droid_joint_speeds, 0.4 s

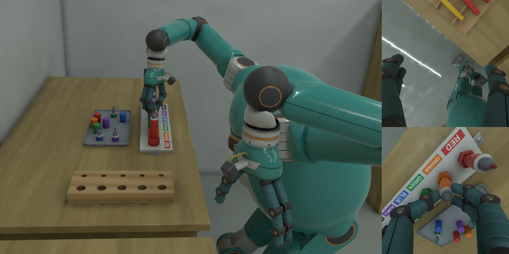R joints 128 99 -80 133 111 -87 14, 384 -262 116, 2 3 -100, 66 75 4, 15, tips 0 -16 145, 12 16 147, -12 15 146. L joints 111 147 -62 120 -59 105 -49, 239 498 215, 0 0 -100, 57 -82 0, 126, tips 0 75 145, 12 -74 147, -12 -74 147. Torso joints 345. Base. Camera 434 1098 653, -12 -91 -40, -99 11 5

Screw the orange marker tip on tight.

[-0.01, -0.05, 0.03, 0.05, -0.06, -0.04, 2.26, 1.00, 0.000, 0.000, 0.000, 0.000, 0.000, 0.000, 0.000, 0.000, 0.000, 0.00, 0.00, 0.00, 0.00, 0.00, 0.00, 0.00, 0.00, 0.000, 0.000, 0.000, 0.000, 0.000, 0.000, 0.000, 0.000, 0.000, 0.000, 0.000, 0.000, 0.000]
